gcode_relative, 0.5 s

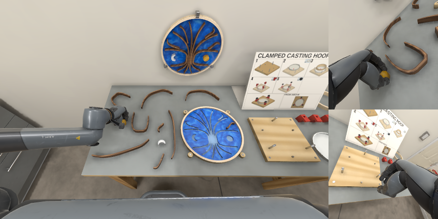R 250 -599 149, 0 0 -100, 86 -50 0, 15, tips 17 31 124, 25 63 124, 6 63 124, -13 41 66. L 482 204 25, 0 1 -100, -98 19 0, 21, tips 17 -27 123, 25 -63 125, 6 -66 124, -13 -41 60. Base. Camera 124 -1 611, 59 -1 -81, -2 -100 0

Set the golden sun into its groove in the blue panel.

T1 G91 G1 X0.0 Y0.0 Z0.0 A0.0 B0.0 C0.0 S15.3
T2 G91 G1 X0.1 Y-0.9 Z21.0 A0.0 B0.0 C0.0 S5.8
T2 M100 (thumb) 0.3 -3.7 -1.8
T2 M100 (index) 0.0 1.4 -0.7
T2 M100 (middle) 0.0 1.1 -0.4
T2 M100 (ring) -0.2 -1.9 -3.1
